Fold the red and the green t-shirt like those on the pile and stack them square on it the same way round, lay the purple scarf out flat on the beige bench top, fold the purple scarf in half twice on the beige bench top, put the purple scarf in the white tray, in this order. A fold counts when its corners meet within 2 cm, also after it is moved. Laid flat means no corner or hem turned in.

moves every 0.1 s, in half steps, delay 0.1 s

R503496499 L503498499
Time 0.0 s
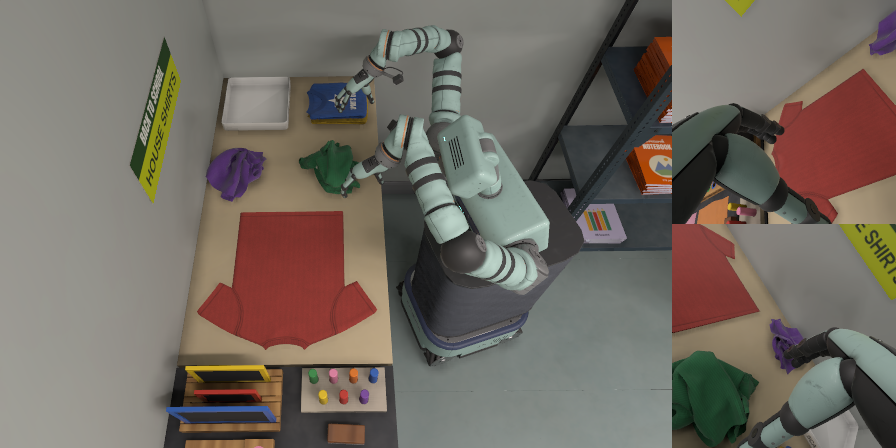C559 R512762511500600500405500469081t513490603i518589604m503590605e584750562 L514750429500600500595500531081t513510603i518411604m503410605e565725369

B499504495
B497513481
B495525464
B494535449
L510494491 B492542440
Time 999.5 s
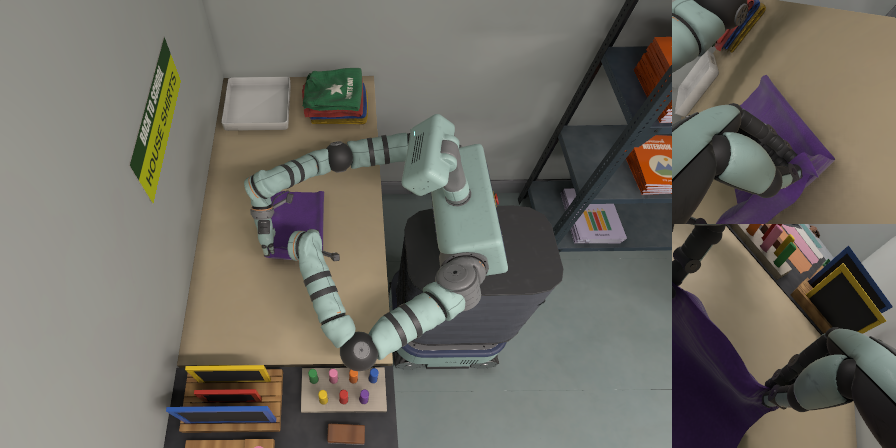C559 R448814419500600493501493400000t513532606i518543606m505543606e500793489 L481814417500600492500492400000t512465603i516453605m504453605e512785335

R504474527498500499500 L502474526496500499500
R503474528496500501500 L503474528497500501500
R503474528 L503476528497500501500
R503476528498500499500 L503478528497500501500
R502480530496500499500 L501478528497500501500
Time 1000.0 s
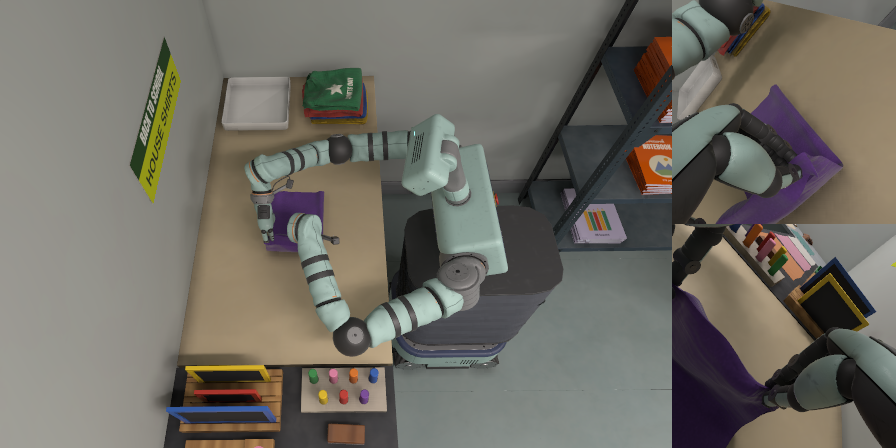C559 R448807426500599489501489401000t513532606i518543606m505543606e500792495 L481807425500599489500489401000t512465603i516453605m504453605e508780343

R502480530 L502478530496500501500
R502480532496500501500 L502480532
R502482532496500501500 L502482532496500501500
R504490533496500499500 L502488532
R504496533496500499500 L504496533497500501500
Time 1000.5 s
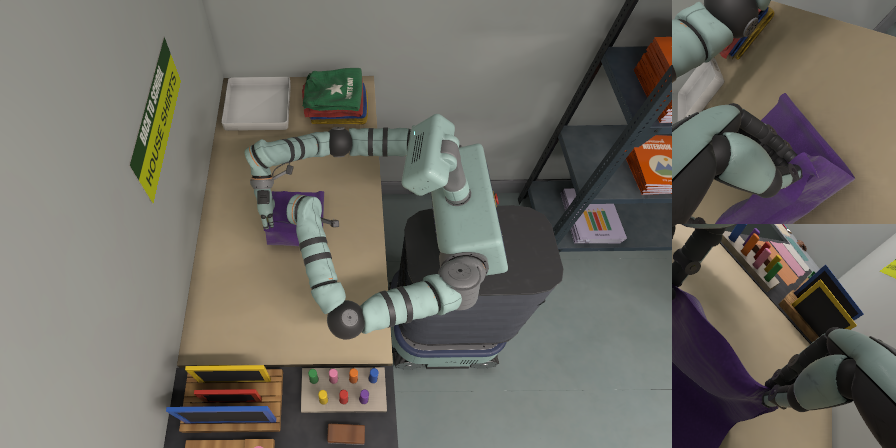C559 R448802434500599486501486401000t513532606i518543606m505543606e500791502 L481802433500599485500485401000t512465603i516453605m504453605e504775352

R502504532 L504506531497500501500
R502512532497500501500 L502512530498500499500
R502516530 L500516530
R503516528 L502516530
R504516527 L503516528
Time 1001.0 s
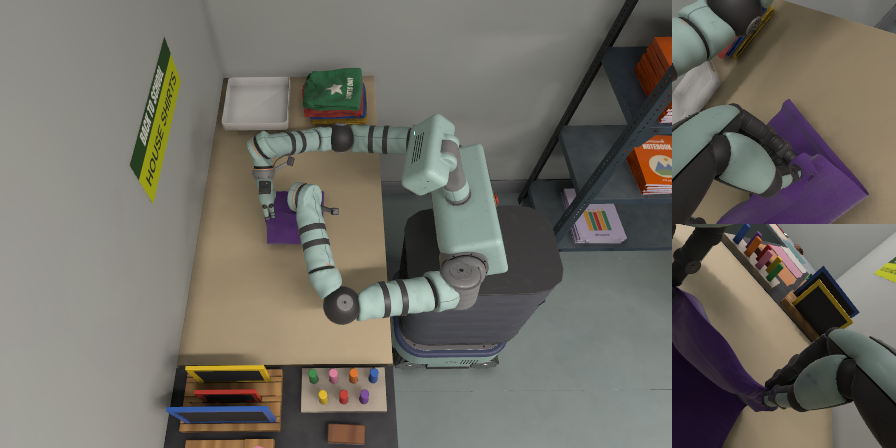C559 R448805443500599483500483401000t513532606i518543606m505543606e502795509 L480805442500598483500483402000t512465603i516453605m504453605e502775360

R504518527 L502516526499500502500
R504518527 L502518524
R502520526 L502520524
R502520526 L502522524
R502520524 L502522524
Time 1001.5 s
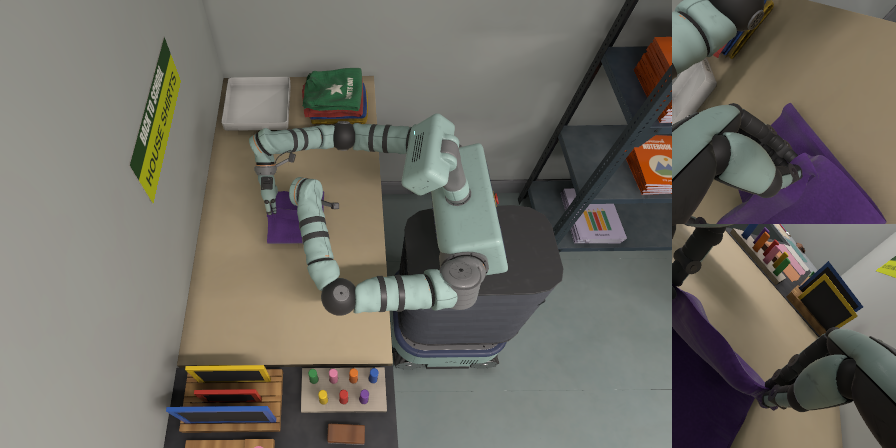C559 R448810451499599483501483401000t513532606i518543606m505543606e504799514 L480811449500598482500482402000t512465603i516453605m504453605e501778367

R503522522 L502522524
R504524520 L503524522
R503520516 L503520516
R502514511 L503512510
R502506505 L502506505
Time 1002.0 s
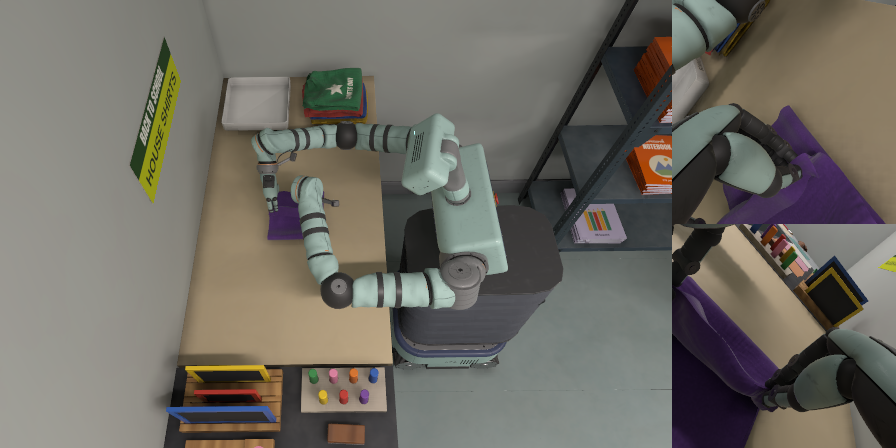C559 R448817457500598483501483402000t513532606i518543606m505543606e506803518 L480818456500598482500482402000t512465603i516453605m504453605e500782372

hold
hold
R503496499
hold
hold
R501496496 L501498496
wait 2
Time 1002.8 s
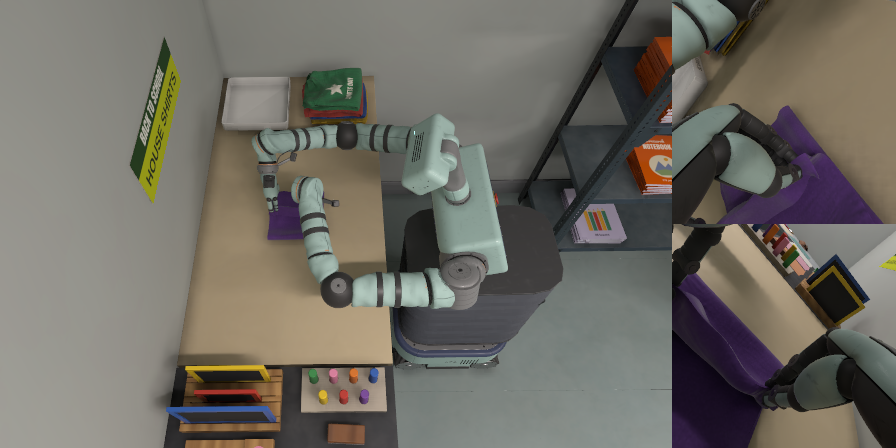C559 R448818458500599483501483401000t513532606i518543606m505543606e507804519 L480819456500598482500482402000t512465603i516453605m504453605e500783373

hold
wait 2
R501498503 L503498503
R502500507 L504500508
R502502511 L504500512
R503504516 L503502516
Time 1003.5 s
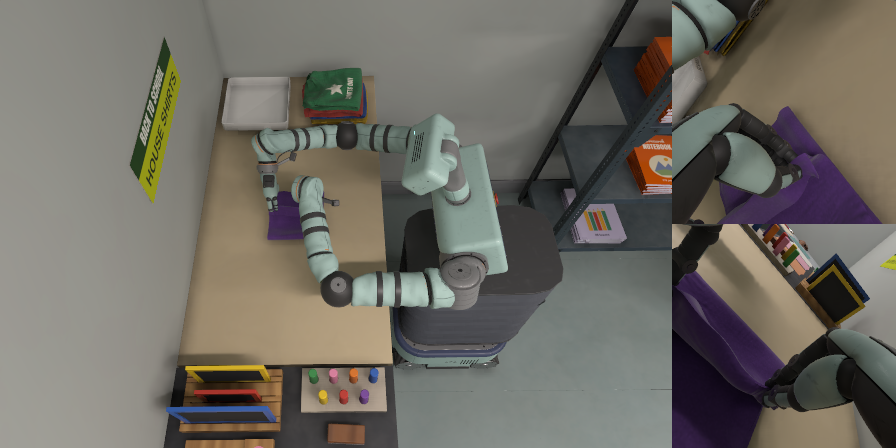C559 R448819459500599483500483401000t513532606i518543606m505543606e507804519 L481819458500598482500482402000t512465603i516453605m504453605e500783373

R503504516 L502504518
R502502513 L503504516500500500500
R502504513 L503502516
R503506516 L503504516
R503504516 L503504516
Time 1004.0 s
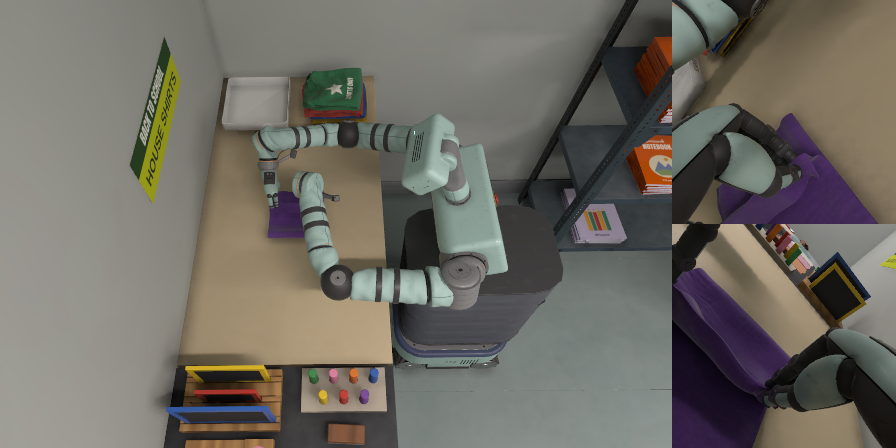C559 R448821464500599483500483401000t513532606i518543606m505543606e508805522 L481821463500598482500482402000t512465603i516453605m504453605e500784379

R501504515 L504504514
R502506513 L502504513
R504506514 L502506513
R504506514 L504506514
R502508513 L504506514
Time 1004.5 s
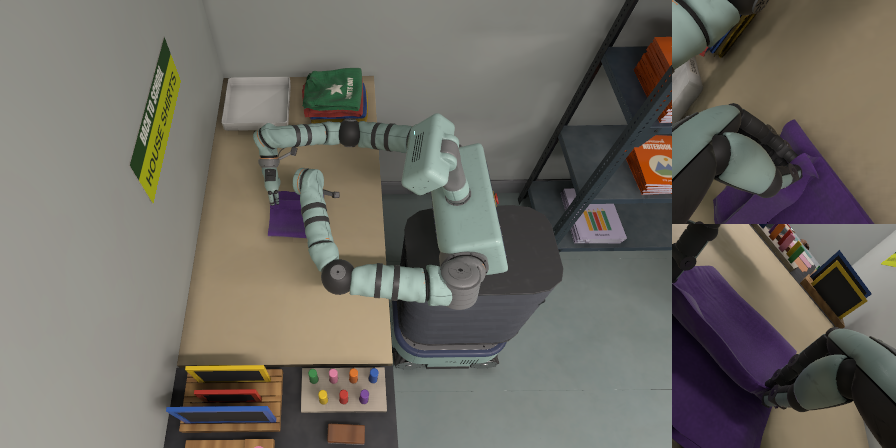C559 R448823468500599483500483401000t513532606i518543606m505543606e509806524 L481823467500598482500482402000t512465603i516453605m504453605e500785383

R502508513 L502508513
R502506511 L502508511
R503504510 L504504508
R502502507 L502502505
R503500503
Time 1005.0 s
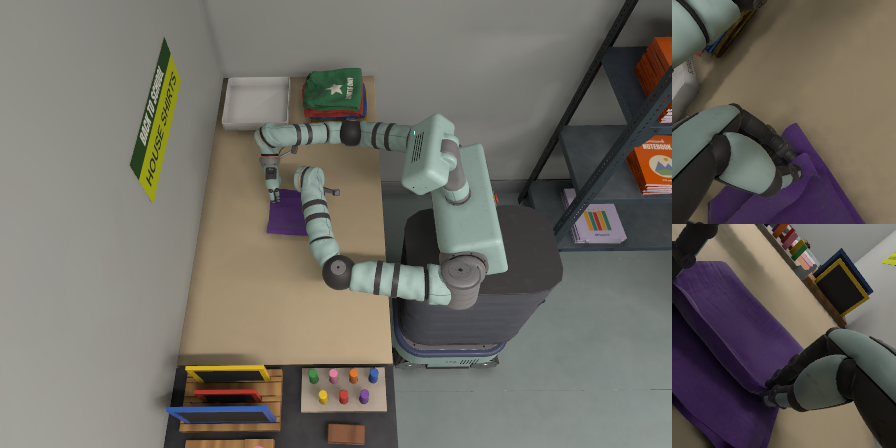C559 R448826472500599483501483401000t513532606i518543606m505543606e511808525 L481826471500598482500482402000t512466603i516453605m504453605e501786387

L503498499
hold
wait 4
R503498499501500498500 L503498499503500499500
R502498501503500499500 L503498499504500499500
R503498503504500499500 L501500496506500500500
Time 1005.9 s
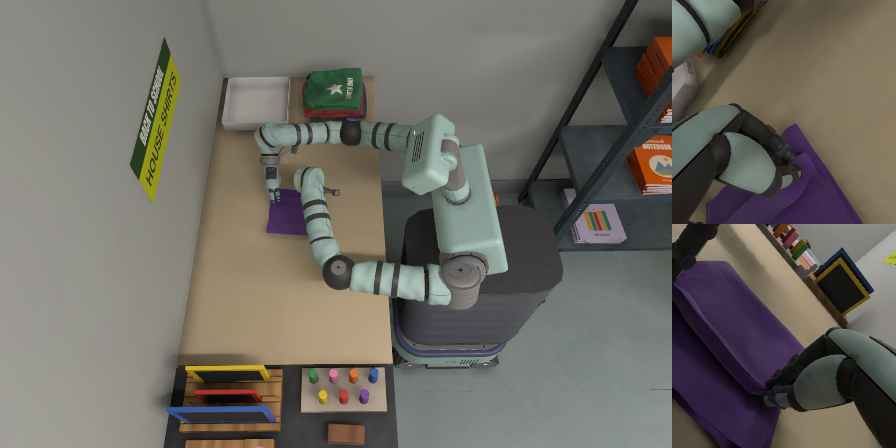C559 R448827472500599483500483401000t513532606i518543606m505543606e511808525 L481826471501599483500483401000t512465603i516453605m504453605e501787386

R503498503504500499500 L501500496506500500500
hold
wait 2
Rt502525490i498485494m499492496 Lt502486494i501511496m500505498
Rt501513494i499496498m499500498 Lt502495498i501503498m500500499
Rt500497498i500509500m499511500 Lt501508501i501493500m500492500
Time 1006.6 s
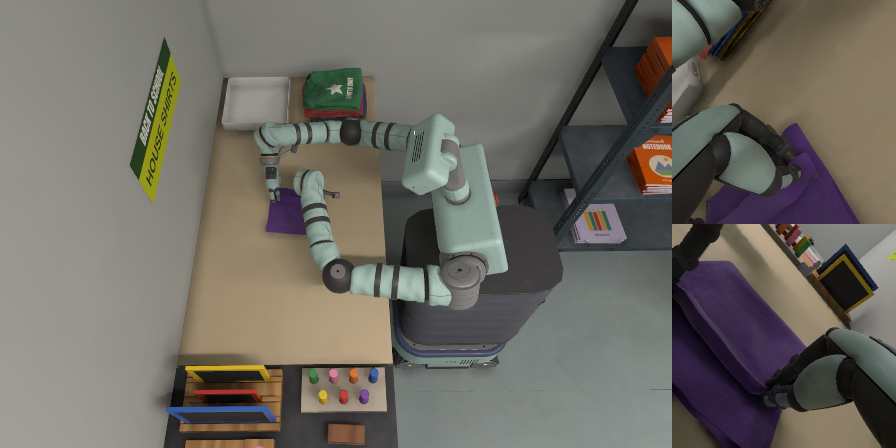C559 R448827473501599485500485401000t513532606i518543606m505543606e511807525 L481827471500599486500486401000t512465603i517453605m504453605e500788385

Rt500488498i500515500m500516500 Lt500514501i500488500m500489500
Rt500486499i500517500m500514500 Lt500516502i500488501m500489501
Ri500511499 Lt499510501m500494501
Rt500495500i500504499 Li500498500m500498500
hold
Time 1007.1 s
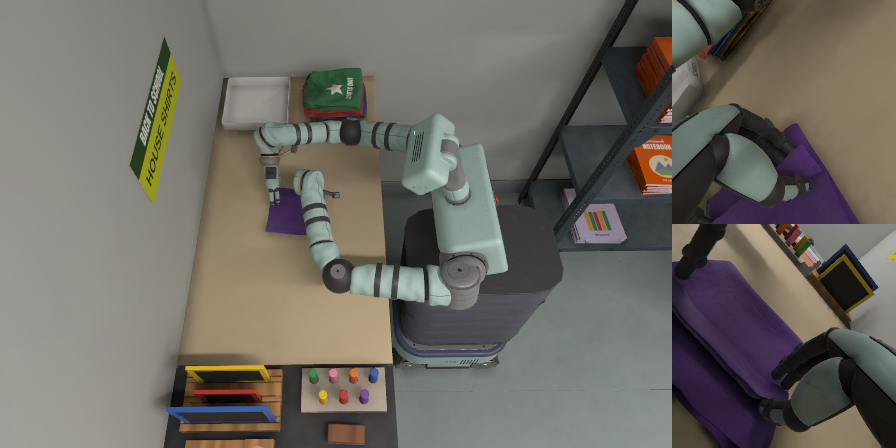C559 R448827473501599485500485401025t513521604i518559606m504558605e511807525 L481827471500599486500486401025t513479605i518442605m504441605e500788385

Ri500499500
hold
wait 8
R503490499502500501500 L503490497502500501500
R503484499504500501500 L503484497504500501500
R503478497506500500500 L503478497504500499500
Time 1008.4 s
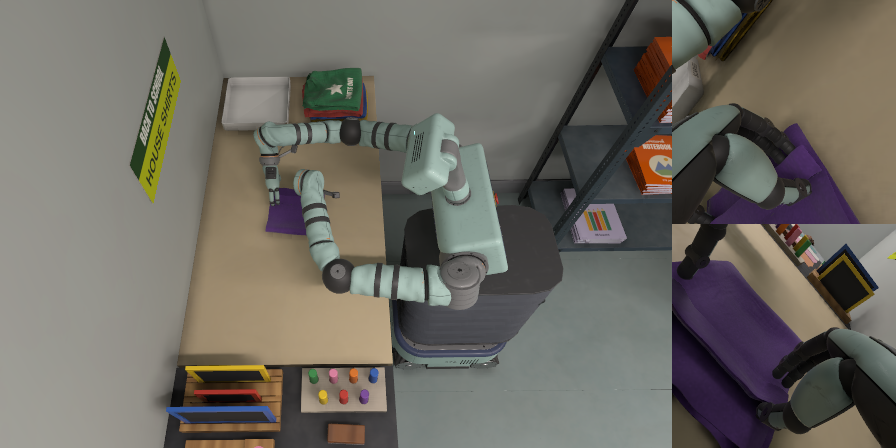C559 R448826473501599486500486401027t513519604i518559605m504559605e510806526 L481826471500599487500487401026t512480604i518442605m504441605e500788384

R503476497506500500500 L503476497504500499500
R503474497506500500500 L503476497506500502500
R505474498506500500500 L503476497506500500500
R504478499506500502500 L503478499504500499500
R503484499504500501500 L503484499504500501500
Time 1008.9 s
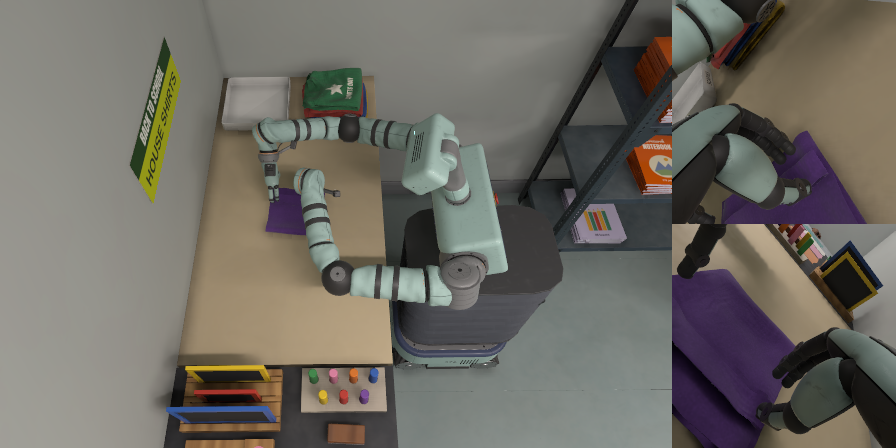C559 R448821473501600492501492400027t513519604i518559605m504559605e509802525 L481821471500600492500492400026t512480604i518442605m504441605e500787382

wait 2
R503496497
hold
R503496499
hold
R502496494502500501500t500504500i500496500m500495500 L502496494t500494500i500503500m500505500
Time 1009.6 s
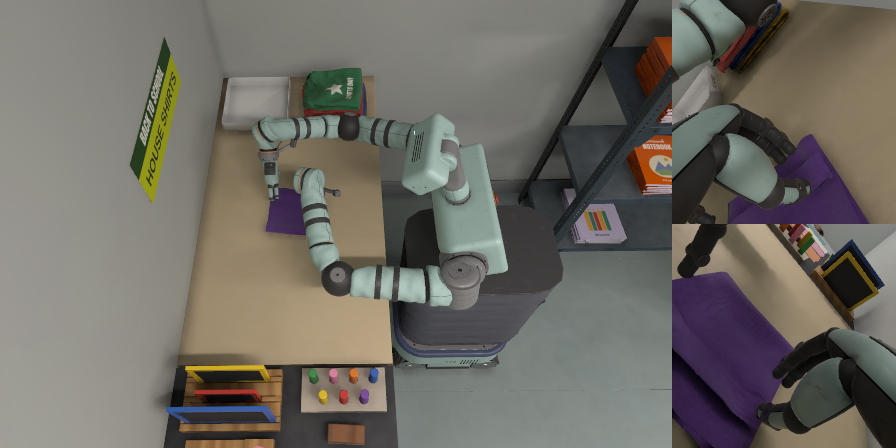C559 R448819473500600493501493400027t513519604i518559605m504559605e509801525 L481819471500600493500493400026t512480604i518442605m504441605e500786382

R503498486 L500498487503500499500
R501498477504502499500t500504500i500496500m500495500 L501498479506502500500t500494500i500503500
R499498472508504501500t500504500i500496500m500495500 L502500475508502501500t500495500i500503500m500505500
R500498468508502501500i500496500 L501500473509502499500i500503500
R500498468506502500500t500503500 L501500473509504499500i500503500
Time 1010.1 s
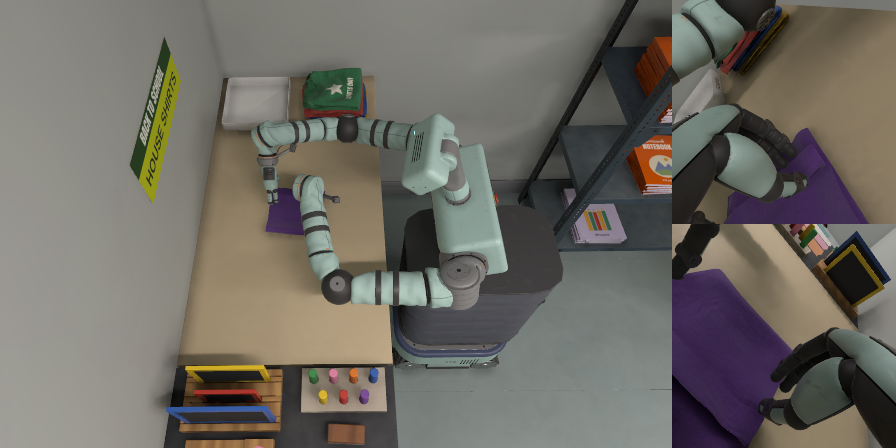C559 R448820468500600498499498400016t513524604i518554605m504553605e507800523 L481820467500600498499498400014t512473605i518446605m504447605e500788377

R501498473506504500500t499500500i499500500 L500500475508504501500i500500501m499500500
R501498479t500505499i500497499m500498499 L500498481506502500500t501495499i500502500m500501500
R502498488502500501500t500501500i500499500m500499500 L502498488t501500500i500501500m500500501
R502498494502500501500t500503499i500498499 Lt500501500i500503500m501500500
Rt501508498i500495499m500497499
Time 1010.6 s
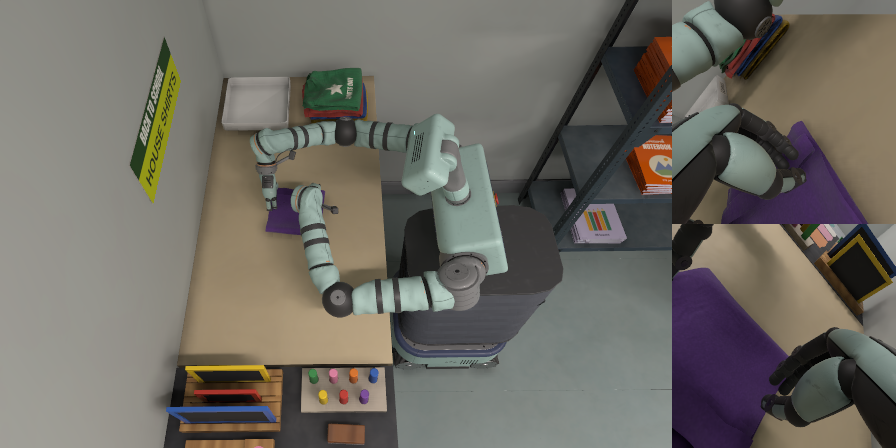C559 R447820463500600502497502400010t513528604i518550605m504550605e505799519 L481820462500600503497503400009t513470604i518448605m503449606e501792370

Rt500500501i500500501m500501500 Li500501500
Rt500501500i500500501m500499500
R504498501t499496502i500503501m500502501 L501500498
R504504501 L501504498m499500500
R502512501499502502500 L501510498
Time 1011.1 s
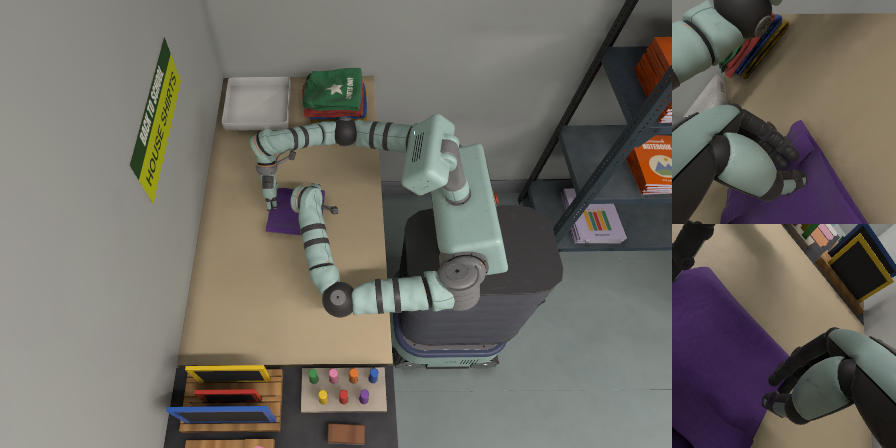C559 R447821463500600502497502400008t513529604i518550605m504550605e505799519 L481821462500600503497503400010t513472604i518449605m504449605e501792370

R502516501 L501516498502502501500
R504518501 L500520500
R504518501500502500500 L500520500
R502516501 L501516498500502500500
R502510501 L501510498
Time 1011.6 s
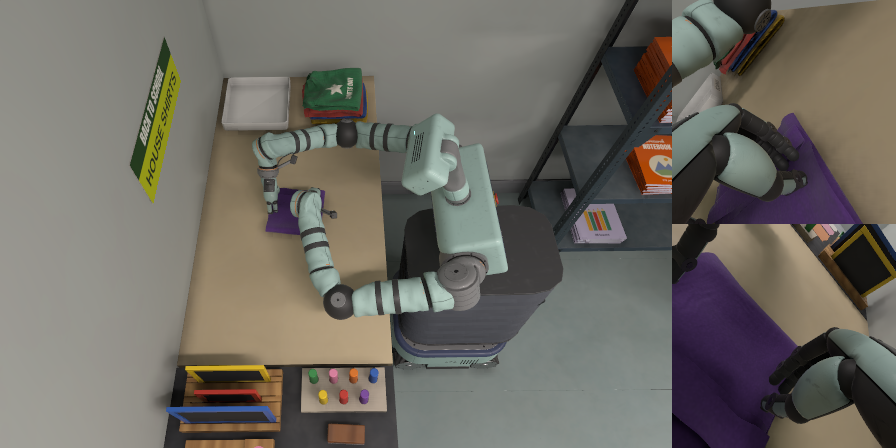C559 R447826463500600502496502400010t512528605i518551605m504551605e507803520 L480826462500600504496504400010t513472604i518449605m503449605e501796370

R502504501 L501506498
R503500499
hold
L503496499
hold
L503498499
L503500499
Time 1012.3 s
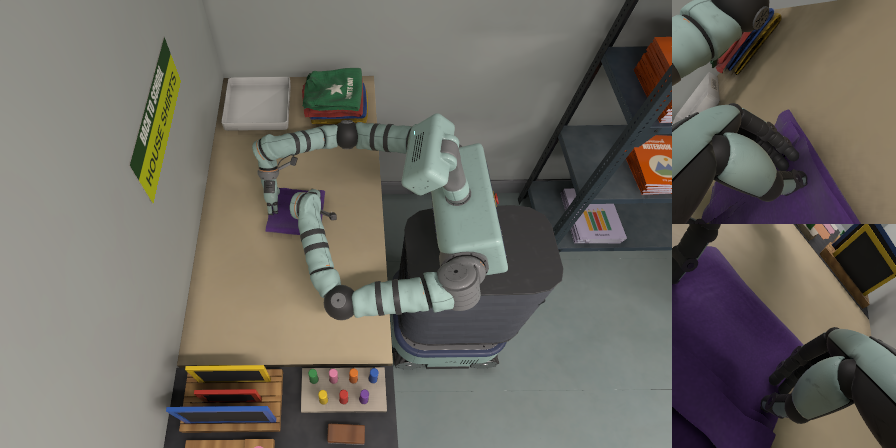C559 R447828463500600502496502400010t512528605i518551605m504551605e507804520 L480828462500600504495504400010t513472604i518449605m503449605e501797370

R504498499 L503502499
L503502499
L503500499
L503500499
R503498499 L503502499
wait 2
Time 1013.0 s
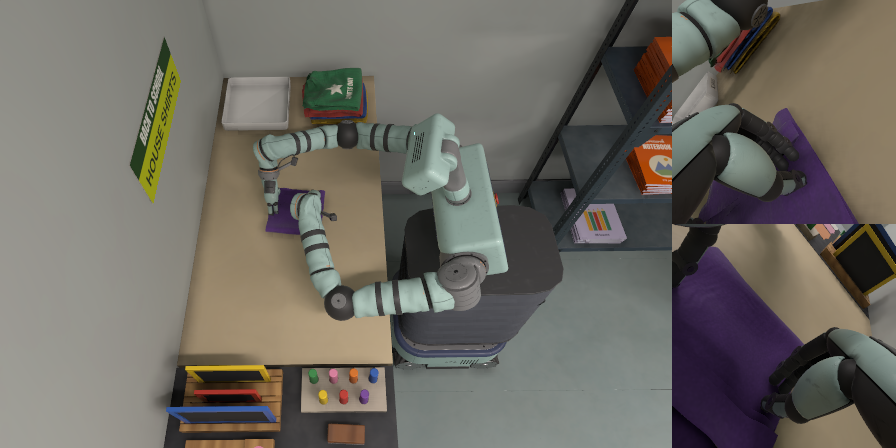C559 R448828463500600502496502400010t512528605i518551605m504551605e507804520 L480829462500600504496504400010t512472604i518449605m503449605e502798370

R500496500 Lt501500500
hold
hold
R504498501t500496500i500504500m500505500 L502500501t501507500i500494500m500494500
R503498503t500490500i500510500m500510500 L503500503t501514500i500488500m500489500
R502498505t500485500i500515500m500513500 L502500505t501522500i500484500m500486500
